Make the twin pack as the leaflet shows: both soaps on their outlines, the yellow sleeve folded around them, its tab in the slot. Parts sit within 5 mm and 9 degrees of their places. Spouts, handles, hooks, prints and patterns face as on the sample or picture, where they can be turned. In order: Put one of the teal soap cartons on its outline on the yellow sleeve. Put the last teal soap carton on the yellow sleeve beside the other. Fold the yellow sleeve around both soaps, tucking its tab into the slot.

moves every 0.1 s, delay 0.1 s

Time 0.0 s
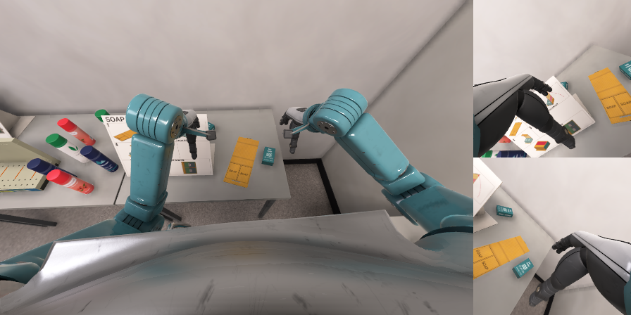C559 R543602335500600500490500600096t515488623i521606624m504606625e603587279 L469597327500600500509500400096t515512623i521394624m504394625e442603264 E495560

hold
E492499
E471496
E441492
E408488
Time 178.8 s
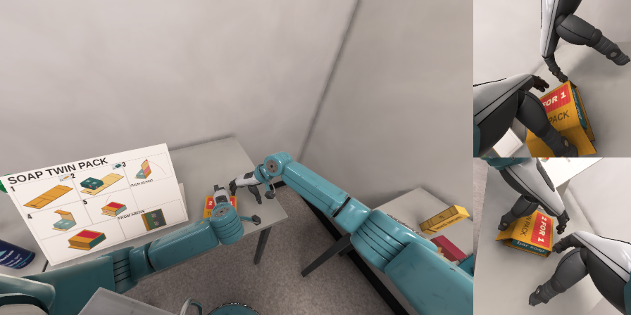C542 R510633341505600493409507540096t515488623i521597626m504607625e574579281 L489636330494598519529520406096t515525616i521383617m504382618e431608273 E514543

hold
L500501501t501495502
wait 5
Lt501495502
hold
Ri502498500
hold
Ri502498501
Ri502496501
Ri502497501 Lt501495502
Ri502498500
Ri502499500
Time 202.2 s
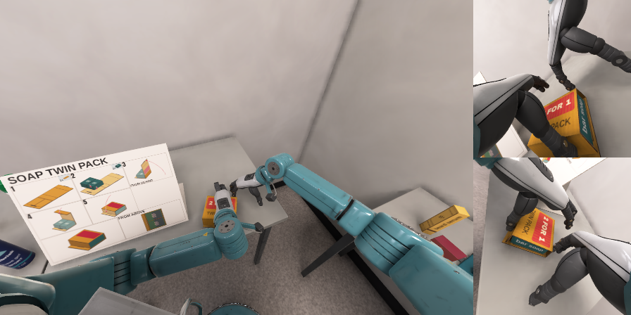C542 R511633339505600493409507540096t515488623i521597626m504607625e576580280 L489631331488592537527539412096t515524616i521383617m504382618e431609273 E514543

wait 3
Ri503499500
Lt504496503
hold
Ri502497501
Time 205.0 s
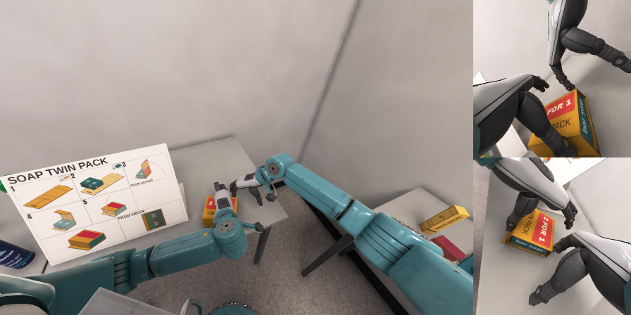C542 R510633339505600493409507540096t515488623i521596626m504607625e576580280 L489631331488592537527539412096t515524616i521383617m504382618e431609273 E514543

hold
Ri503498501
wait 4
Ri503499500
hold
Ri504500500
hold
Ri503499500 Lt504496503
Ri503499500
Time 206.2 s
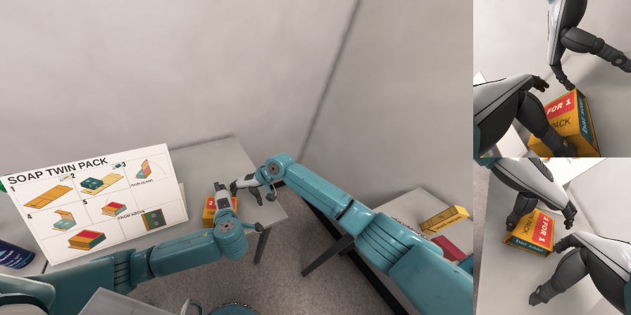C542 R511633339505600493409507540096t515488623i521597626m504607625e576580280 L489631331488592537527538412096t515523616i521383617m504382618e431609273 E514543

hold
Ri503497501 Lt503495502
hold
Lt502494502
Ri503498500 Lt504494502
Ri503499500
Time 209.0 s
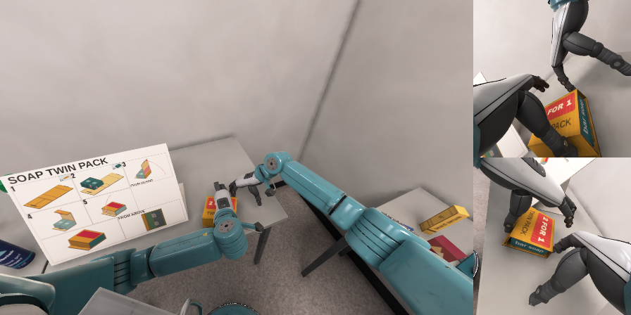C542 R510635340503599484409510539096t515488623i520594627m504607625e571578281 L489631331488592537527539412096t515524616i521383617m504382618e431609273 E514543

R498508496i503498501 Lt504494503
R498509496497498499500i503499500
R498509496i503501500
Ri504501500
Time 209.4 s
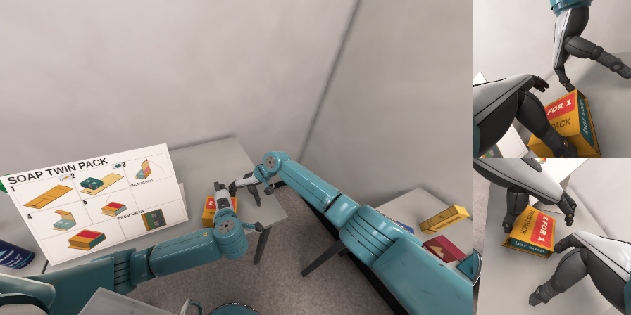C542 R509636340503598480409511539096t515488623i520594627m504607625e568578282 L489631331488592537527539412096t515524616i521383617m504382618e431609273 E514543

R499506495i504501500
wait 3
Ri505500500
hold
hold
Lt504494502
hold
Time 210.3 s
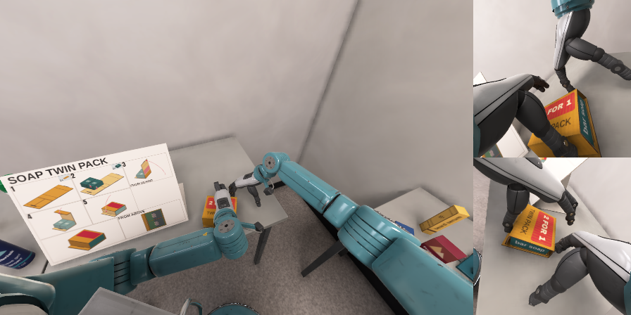C542 R509637340503598480409511539096t515488623i520596626m504607625e567578282 L489631331488592537527539412096t515524616i521383617m504382618e431608273 E514543

Ri505499501
hold
Ri504497501
hold
Ri504498500
hold
Ri504497501 Lt503496502
Ri504498501 L500499503
hold
Ri504497501
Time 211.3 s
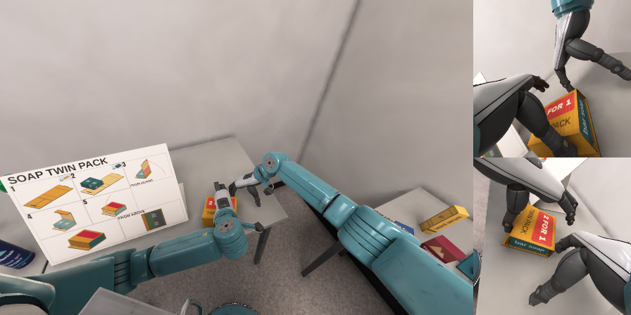C542 R509637340503598480409511539096t515488623i521596627m504607625e567578282 L489631331488592537527538412096t515524616i521383617m504382618e431609273 E514543

Lt504496502
Ri505498500
hold
hold
hold
hold
Ri504497501
hold
Ri504496501
hold
Ri504495501
hold
hold
hold
Ri503495501
hold
Ri503494501
Lt504496502
hold
hold
hold
hold
hold
hold
hold
hold
Ri504495501
hold
hold
Lt505495502
hold
hold
Lt504495502
hold
hold
Lt504495502
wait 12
Lt503495502
hold
hold
hold
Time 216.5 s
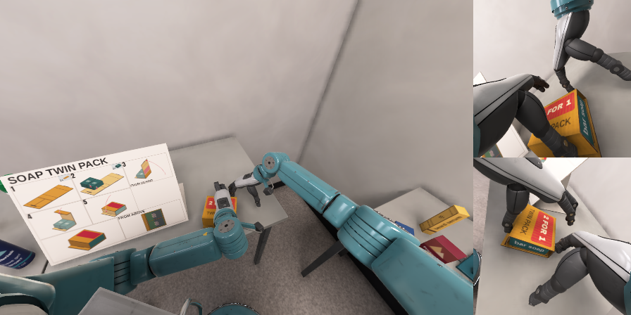C542 R509637340503598480409511539096t515488623i521595626m504607625e567578282 L489631331488592537527538412096t515524616i521383617m504382618e431608273 E514543

Lt504496502
hold
hold
hold
hold
hold
hold
hold
Ri505495501
hold
hold
hold
hold
hold
Ri504495501
hold
hold
hold
hold
hold
hold
Ri503495501
hold
hold
hold
hold
hold
hold
hold
hold
hold
hold
Lt504496502
hold
hold
hold
hold
hold
hold
hold
hold
hold
hold
Lt504495502
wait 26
R500503495
R500502494
R500501494
R500500495
R500500496
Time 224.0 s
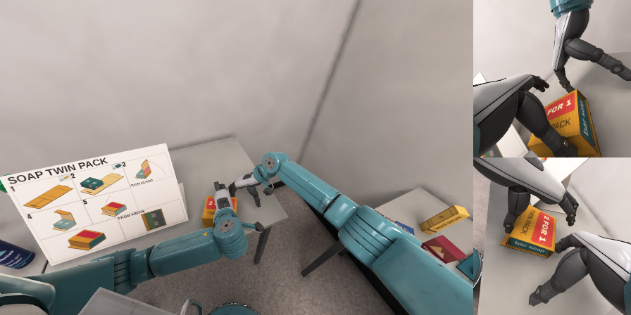C542 R509637339504598480409512539096t515488623i521594626m504607625e568578282 L489631331488592537527538412096t515524616i521383617m504382618e431608273 E514543

hold
Ri504496501
Lt504495503
Ri504497501
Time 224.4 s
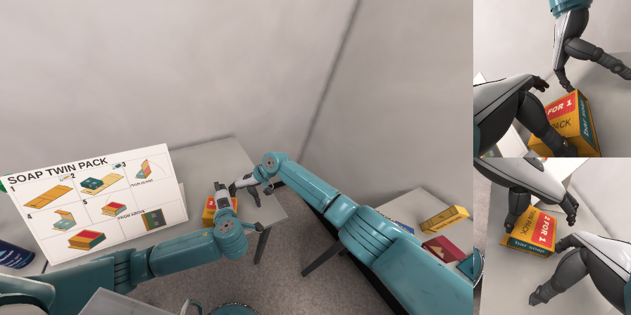C542 R509636339504598479409512539096t515488623i521593627m504607625e568578282 L489631331488592537527538412096t515524616i521383617m504382618e431609273 E514543

hold
Ri503499500 Lt505493503
Lt504493503
hold
R499500497i502499501 Lt505492503
hold
Ri502500500
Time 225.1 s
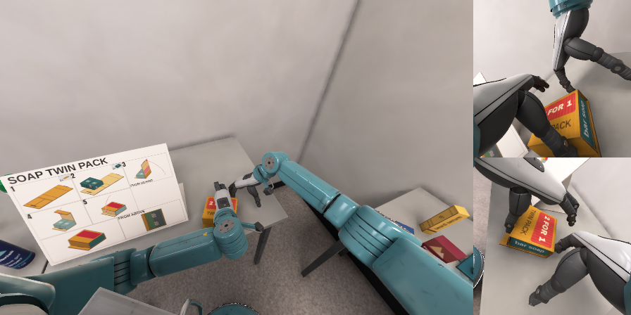C542 R509636339504598479409512539096t515488623i521594627m504607625e568578282 L489631331488592537527538412096t515525616i521383617m504382618e431608273 E514543

Ri502502499
Ri503503499
Ri503503499
Ri503500500
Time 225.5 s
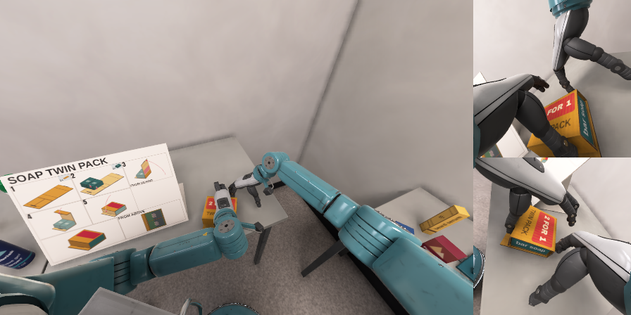C542 R509636339505598479409513539096t515488623i521597626m504607625e568578282 L489631331488592537527539412096t515524616i521383617m504382618e431608273 E514543

Lt504493503
Ri503497501
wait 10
Ri503497501
hold
hold
Ri503498500
Ri503499500
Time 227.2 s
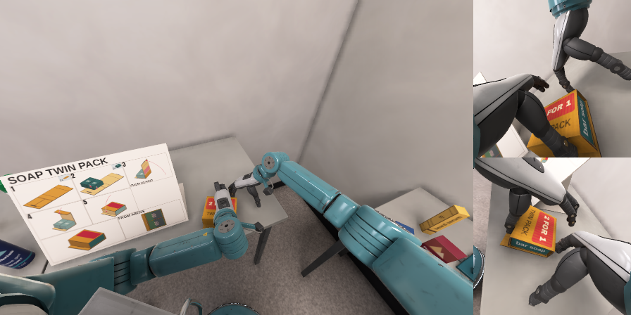C542 R509636339505598479409513539096t515488623i521596627m504607625e568578282 L489631331488592537527538412096t515524616i521383617m504382618e431608273 E514543

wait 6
Ri503498501
hold
Ri502497501
hold
Ri503498500
Ri503499500
hold
Ri503498501
hold
hold
Ri503499500
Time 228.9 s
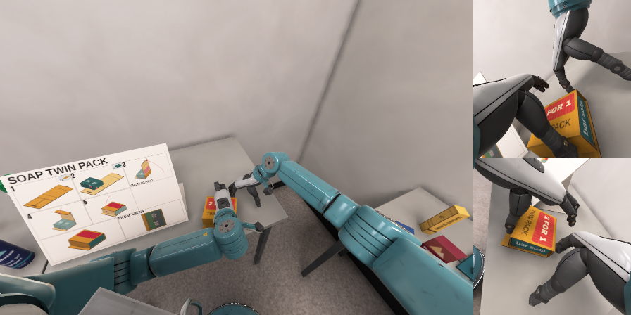C542 R509636339505598479409513539096t515488623i521597626m504607625e568578282 L489631331488592537527539412096t515524616i521383617m504382618e431608273 E514543

hold
Ri503500500
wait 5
Ri504499500
hold
Ri504498500
Ri503497501
Ri503495502
hold
Ri503497500
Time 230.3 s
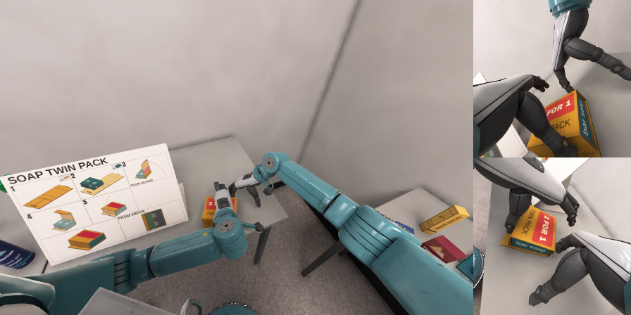C542 R509636339505598479409512539096t515488623i521597627m504607625e568578282 L489631331488592537527538412096t515524616i521383617m504382618e431608273 E514543

Ri503499500
hold
Ri503500500
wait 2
Ri503498501
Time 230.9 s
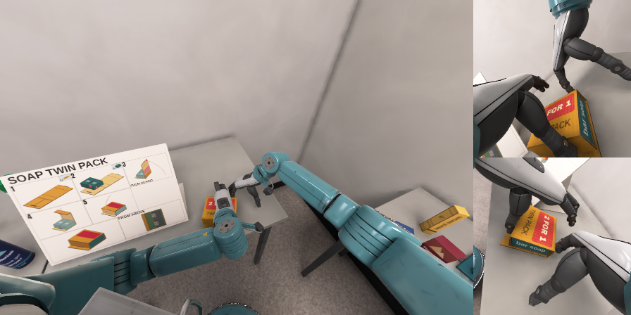C542 R509636339505598479409513539096t515488623i521597626m504607625e568578282 L489631331488592537527539412096t515524616i521383617m504382618e431608273 E514543

Ri503497501 Lt503494503
Ri503497501
Ri503499500
hold
Lt504493503
Ri502498501
hold
hold
Ri503499500
hold
Ri503500500
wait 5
Ri503500500
hold
hold
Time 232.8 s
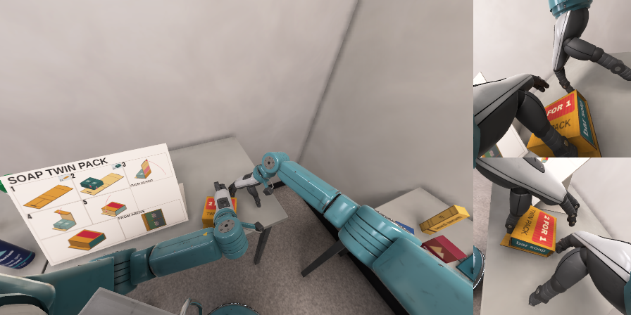C542 R509636339505598479409513539096t515488623i521597626m504607625e568578282 L489631331488592537527539412096t515524616i521383617m504382618e431608273 E514543

hold
Ri503499500
hold
Ri503498501
hold
hold
Ri502497500
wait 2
Ri503496501
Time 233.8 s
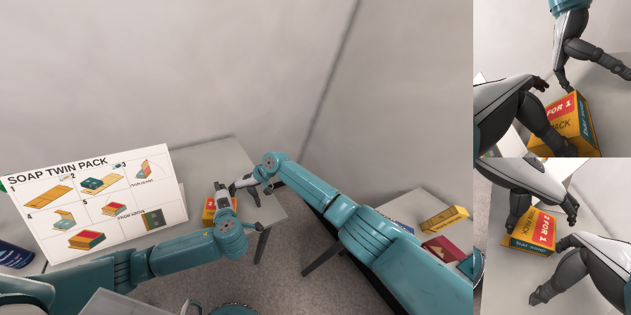C542 R509636339505598479409513539096t515488623i521597626m504607625e568578282 L489631331488592537527539412096t515524617i521383617m504382618e431608273 E514543

Ri503495502
hold
Ri503497501
Ri503498500 Lt503493502
Ri503500500
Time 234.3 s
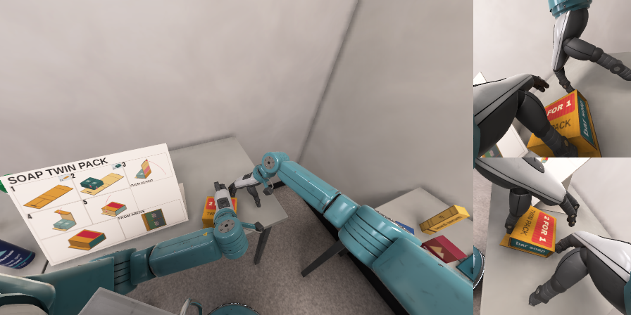C542 R509636339504598479409512539096t515488623i521595627m504607625e568578282 L489631331488592537527538412096t515524616i521383617m504382618e431608273 E514543

hold
hold
Ri503499500 Lt504494503
hold
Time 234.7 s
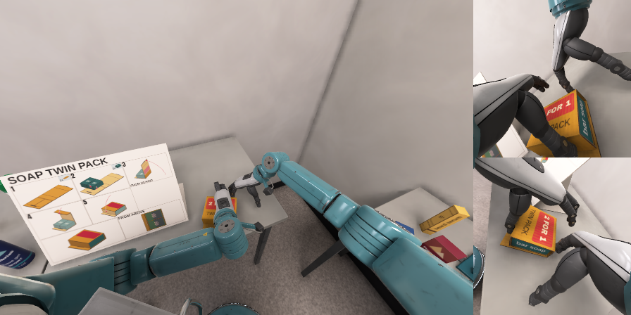C542 R509636339505598479409512539096t515488623i521597626m504607625e568578282 L489631331488592537527538412096t515523616i521383617m504382618e431609273 E514543

Ri503500500 Lt504495503
Ri503499500
Ri503498501 Lt503495502
hold
hold
hold
Ri503499500
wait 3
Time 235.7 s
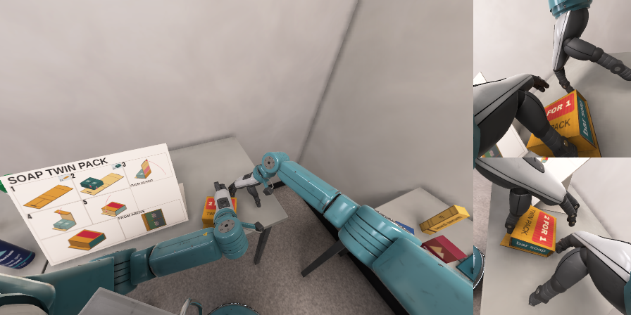C542 R509636339505598479409513539096t515488623i521597626m504607625e568578282 L489631331488592537527539412096t515523616i521383617m504382618e431608273 E514543

hold
hold
hold
Ri503498500
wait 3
Ri502497501
Ri502496501
hold
Ri502496501
Ri502496501
Ri502495501
hold
hold
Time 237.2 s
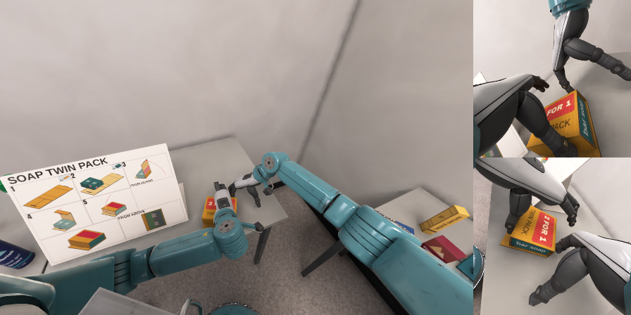C542 R509636339505598479409512539096t515488623i520595626m504607625e568578282 L489631331488592537527538412096t515523616i521383617m504382618e431608273 E514543

Ri503496501 Lt503495503
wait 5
Ri502498500 Lt503493503
hold
Ri502499500 L500501502t503493502
L500502502t504493502
Ri502498501 L500503502
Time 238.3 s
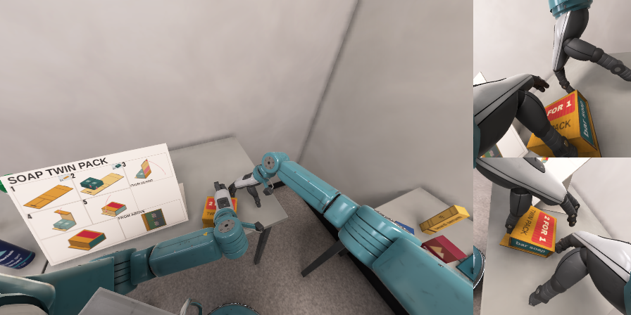C542 R509636339505598479409512538096t515488623i521594626m504607625e568578282 L489631331488592537527538412096t515524616i521383617m504382618e431609273 E514543

L500503503
L500502502
L500501500
Ri503498500 L500501499
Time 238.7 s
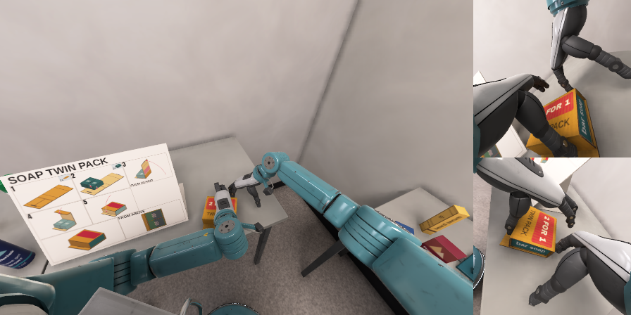C542 R509636339505598479409512539096t515488623i521595627m504607625e568578282 L489632331488592536527538412096t515523616i521383617m504382618e431609272 E514543

L500501498
L500501498
Ri502498501 L500501498t503496502
Ri502497501 L500501499t502497502e501502495
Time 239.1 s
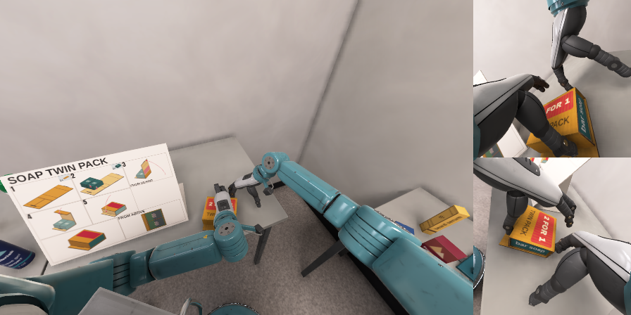C542 R509636338505598479409512538096t515488623i521594627m504607625e568578282 L489632329488592537527538412096t516521617i521383617m504382618e431609272 E514543

Ri501498501
Ri501501500
hold
Ri501502499 Lt501497501
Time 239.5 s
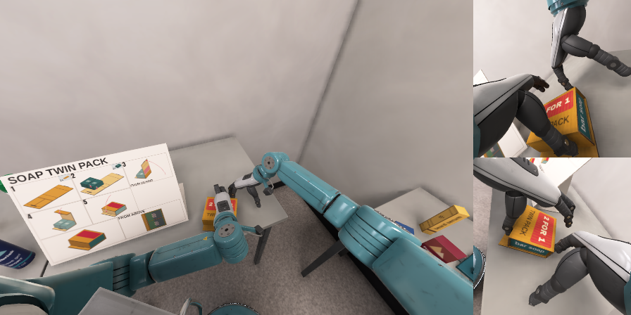C542 R509636338505598479408512538096t515488623i521594627m504607625e568578282 L489632329488592537528539412096t517521617i521383617m504382618e432609270 E514543

R500501499500500500500i501503499
Ri501503499
Ri501501500 Lt500498501
hold
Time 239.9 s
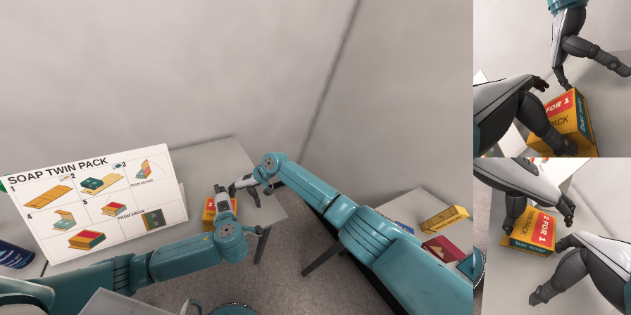C542 R509637338505598479409512538096t515488623i521597626m504607625e568578282 L489632329488592537528539412096t516521617i521383617m504382618e432609270 E514543

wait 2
Ri500501499
Lt500498500
Ri501500500
Ri501501500
Ri501499501
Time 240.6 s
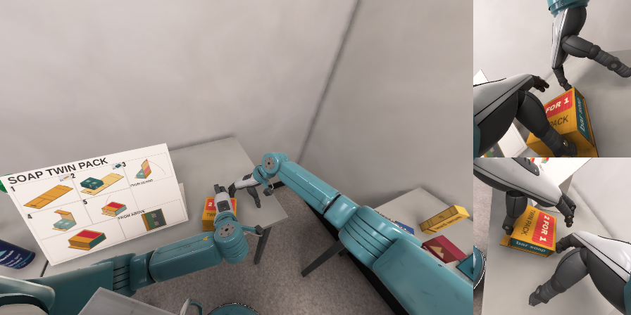C542 R509637338504598479408512538096t515488623i521598626m504607625e568578282 L489632329488592537528539412096t515521617i521383617m504382618e432609270 E514543

Lt501499501
Ri501497501
hold
hold
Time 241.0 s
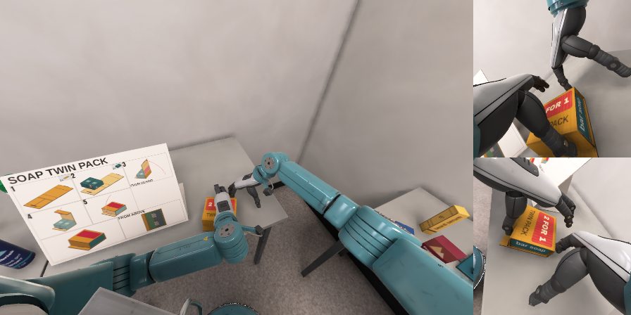C542 R509636338504598479408512538096t515488623i521597626m504607625e568578282 L489632329488592537528539412096t515522617i521383617m504382618e432609270 E514543

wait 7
Lt501497501
Ri501499500
hold
hold
Ri501497501
Ri501498500
Ri501497501
hold
hold
hold
Ri501498500
hold
hold
hold
hold
hold
Ri501498501
Ri501497501
hold
hold
hold
hold
Ri501498500
hold
hold
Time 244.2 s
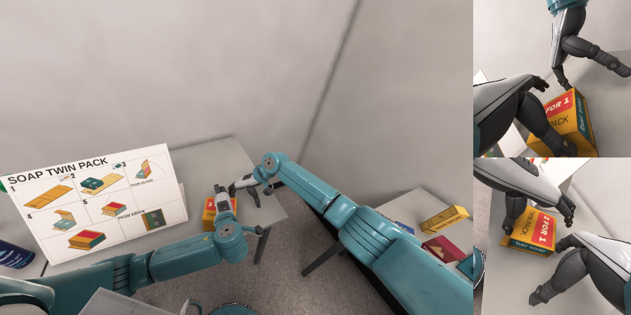C542 R509637338504598479409512538096t515488623i521596626m504607625e568578282 L489632329488592537528539412096t515522617i521383617m504382618e432609270 E514543

Ri501496501
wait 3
Ri501498501
hold
Ri501499500
Ri501499500
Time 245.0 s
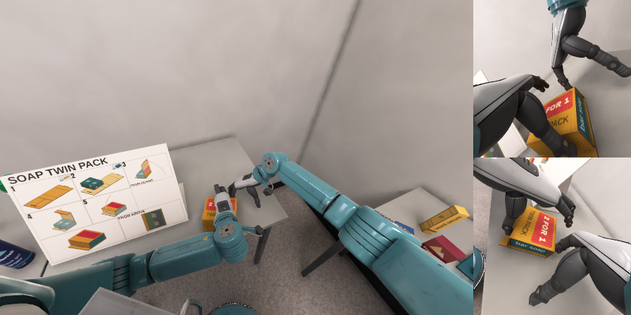C542 R509636338504598479409512538096t515488623i521596627m504607625e568578282 L489632329488592537528539412096t515522617i521383617m504382618e432609270 E514543

Ri501500499
hold
Ri501499500
Ri501500500
Ri501499501
hold
Ri501498501
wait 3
Ri501499500 Lt501498502
hold
Ri501500500
Lt501497501
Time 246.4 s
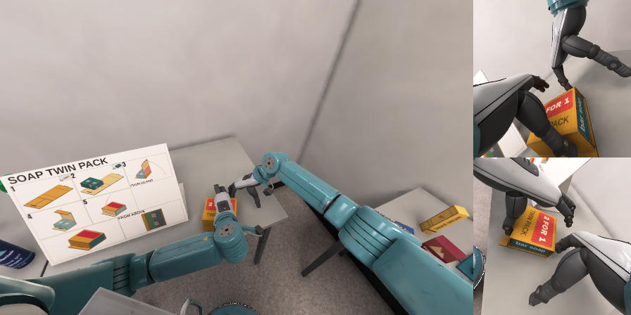C542 R509637338504598479409512538096t515488623i521596626m504607625e568578282 L489632329488592537528539412096t515523617i521383617m504382618e432609270 E514543

Ri501499500 Lt500497501
Ri501499500
Lt501497501
Ri501498501
Lt502498500
Ri501498500
Ri501499500
Ri501500500
hold
hold
hold
hold
Ri501500500
Lt501499501
hold
hold
hold
Lt501498501
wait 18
Lt501498500
hold
hold
hold
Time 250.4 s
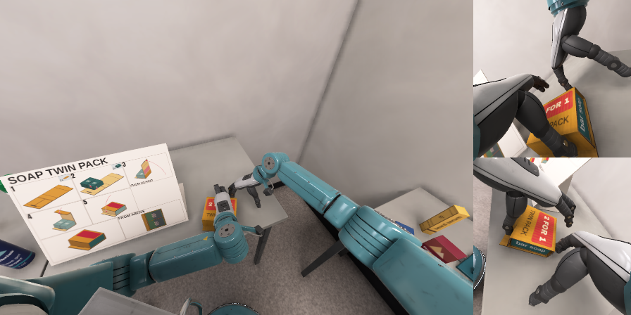C542 R509637338504598479408512538096t515488623i521597626m504607625e568578282 L489632329488592537528539412096t515522617i521383617m504382618e432609270 E514543

hold
hold
Lt501499501
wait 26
L500498496
L499495493499500500500e502504491
L499487496495500498500e506505490
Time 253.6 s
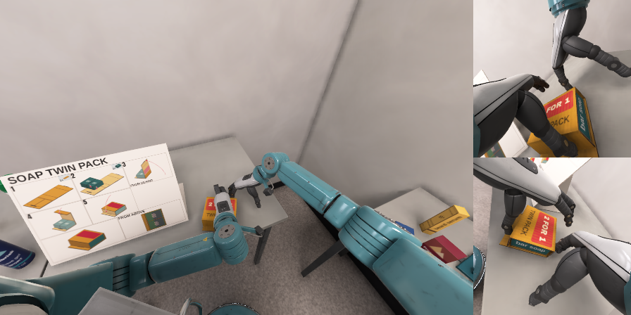C542 R509637338504598479408512538096t515488623i521597626m504607625e568578282 L489632328488592537528539412096t516521617i521383617m504382618e432609270 E514543

R501499500i501500500 L498480503491500497500t499502500e511504493
R504498502 L493482514492500498500t499503499e509501499
R508496504 L488490521494500499500
R516492504502500500500i500503499e515495500 L489499519
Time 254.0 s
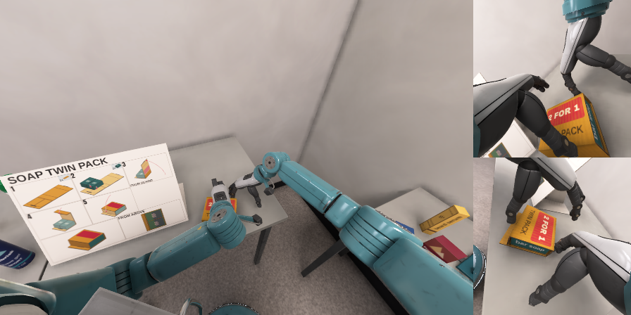C542 R510636339505598479408512538096t515488623i522597626m504607625e568578282 L487625331491596528529529409096t515523617i521383617m504382618e435611267 E514543

R523487502504500500500i500507498e527496497 L492505513
R528483496506499500500i499508498 L496507506
R529482490507499500500 L499507501
R528483483508499500500 L500505497
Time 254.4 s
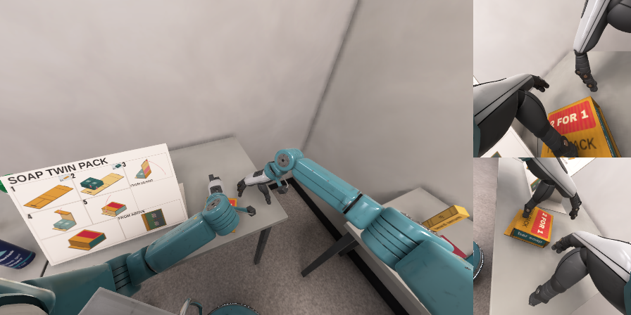C542 R520630338505599486408510538096t515488623i521605624m504607625e578577281 L484627335492596526529527408096t515524617i521383617m504382618e433610269 E514543

R525484478508499500500 L500504495
R523485477506500500500 L500506496
R520486479504500500500 L500508497
R514490485502499500500 L500510497
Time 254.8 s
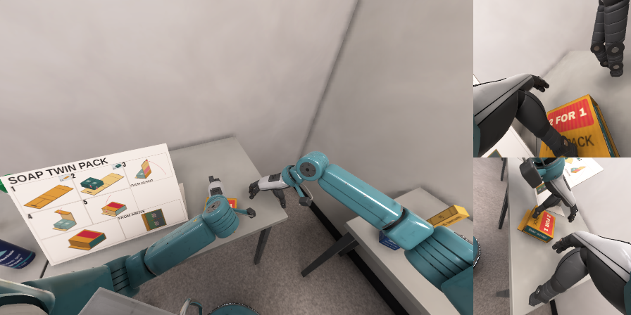C542 R530624331505600497408506539096t515488623i521606624m504607625e595578272 L484628335492596526529527408096t515523617i521383617m504382618e432610268 E514543

R509494491501499500500 L499511497
R504498496 L499511498501500501500t501502499
hold
Lt501503499
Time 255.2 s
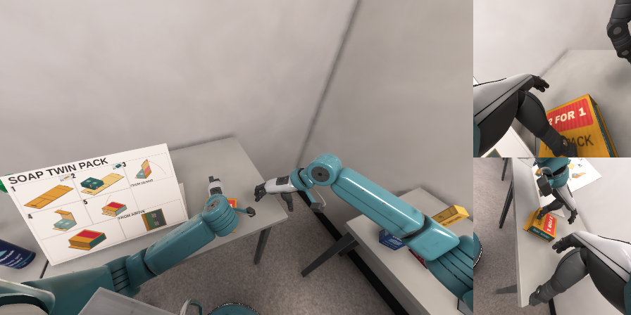C542 R534622327505600499408505538096t515488623i521606624m504607625e602578268 L484628335493597524529525408096t514523617i521383617m504382618e433610268 E514543

hold
hold
Lt502503499
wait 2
L500506496t502504498
L500500496
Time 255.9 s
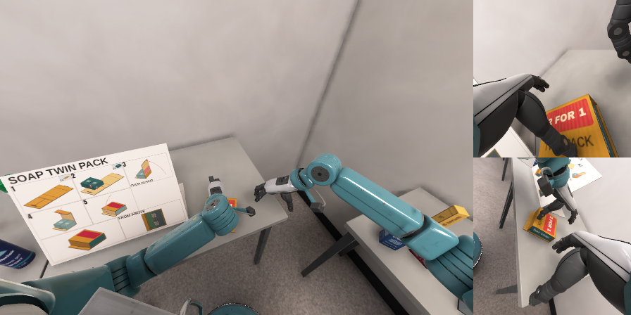C542 R533622327505600498408505538096t515488623i521606624m504607625e602578268 L484628335493597524529525408096t515523617i521383617m504382618e433610268 E514543

L500489497
R500499500 L500476497
L500465493499500499500t499499500e514501501
L499461488495500498500t499498501e520501502
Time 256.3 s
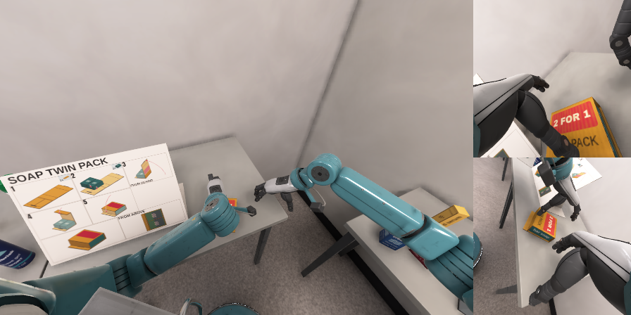C542 R533621327505600498408505538096t515488623i521606624m504607625e602578268 L484622333492596525529527408096t516526615i521383617m504382618e434610269 E514543

L499464486494500498500t499498501e520499507
L499470488495500499500e525501501
L500479491496500500500e527503492
L500488494497500500500e523503488
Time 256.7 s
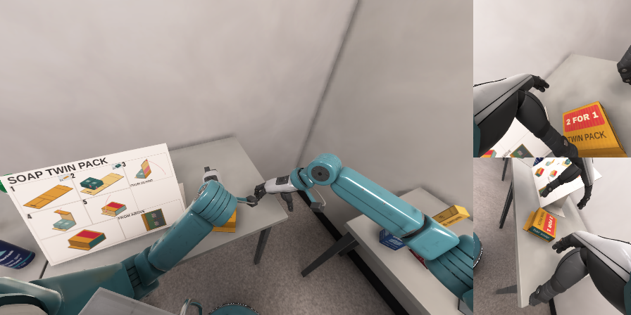C542 R533621327505600498408505538096t515488623i521606624m504607625e602578268 L484608328495598518530519406096t515524616i521383617m504382618e442611269 E514543

L500495497e512502492
hold
hold
hold
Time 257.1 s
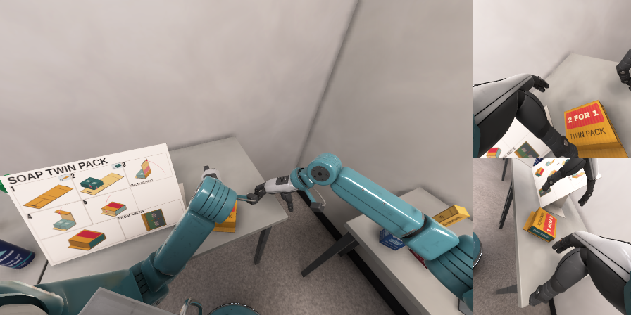C542 R533621327505600498408505538096t515488623i521606624m504607625e602578268 L484606326495599516530517406096t515524616i521383617m504382618e449611266 E514543

L500500500
hold
hold
L500499500
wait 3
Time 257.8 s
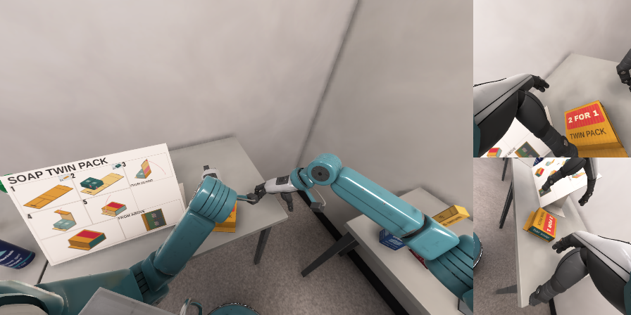C542 R533621327505600498408505538096t515488623i521606624m504607625e602578268 L484605326495599516530517406096t515524616i521383617m504382618e449611267 E514543

hold
hold
hold
hold
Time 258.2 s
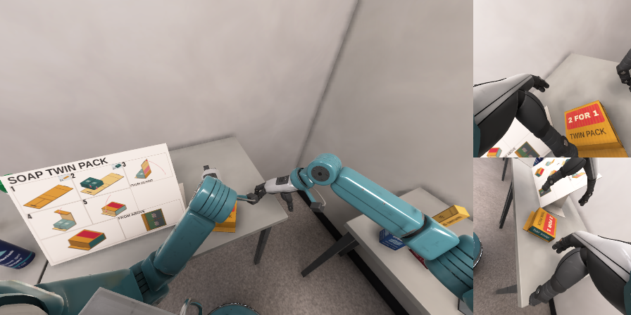C542 R533621327505600498408505538096t515488623i521606624m504607625e602578268 L484605326495599516530517406096t515524616i521383617m504382618e449611267 E514543

hold
hold
